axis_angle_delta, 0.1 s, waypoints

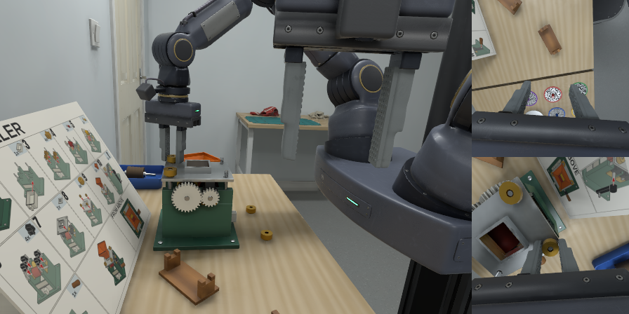R 520 -112 156, 0 0 -100, 89 -47 0, 25. L 374 331 292, 0 0 -100, -96 27 0, 60. Base. Camera 490 552 345, -16 -95 -27, -99 15 6

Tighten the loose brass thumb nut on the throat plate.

right position: -0.1 -0.1 0.0; rotation: 0.00 0.00 -1.00 39.8; gripper: 1.2
left position: 0.0 0.0 0.0
base: 0.0 0.1 0.0
